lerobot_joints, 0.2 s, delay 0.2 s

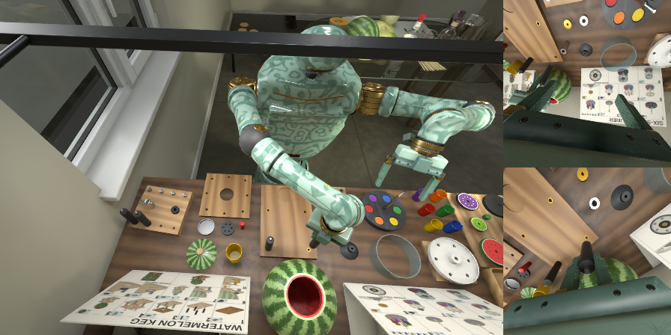R joints 117 -6 -108 50 -99 103 -129, 588 34 180, 0 0 -100, 50 87 0, 25. L joints 123 66 -80 126 127 -104 74, 473 249 308, 48 -16 -86, 34 94 1, 110. Torso joints 249. Base. Camera 810 -176 877, -56 -2 -83, -5 100 1
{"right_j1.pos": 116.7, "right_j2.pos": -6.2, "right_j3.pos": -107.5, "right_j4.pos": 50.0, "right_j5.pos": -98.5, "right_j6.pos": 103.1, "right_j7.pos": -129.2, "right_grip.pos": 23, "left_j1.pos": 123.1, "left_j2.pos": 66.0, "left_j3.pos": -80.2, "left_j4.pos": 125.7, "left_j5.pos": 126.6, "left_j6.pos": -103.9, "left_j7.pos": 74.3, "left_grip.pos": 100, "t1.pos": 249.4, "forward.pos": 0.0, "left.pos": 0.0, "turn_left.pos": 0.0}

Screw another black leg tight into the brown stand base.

{"right_j1.pos": 112.9, "right_j2.pos": -5.8, "right_j3.pos": -107.9, "right_j4.pos": 51.9, "right_j5.pos": -99.6, "right_j6.pos": 98.8, "right_j7.pos": -126.1, "right_grip.pos": 13, "left_j1.pos": 123.1, "left_j2.pos": 66.0, "left_j3.pos": -80.2, "left_j4.pos": 125.7, "left_j5.pos": 126.6, "left_j6.pos": -103.9, "left_j7.pos": 74.3, "left_grip.pos": 100, "t1.pos": 249.4, "forward.pos": 0.1, "left.pos": 0.2, "turn_left.pos": 0.0}
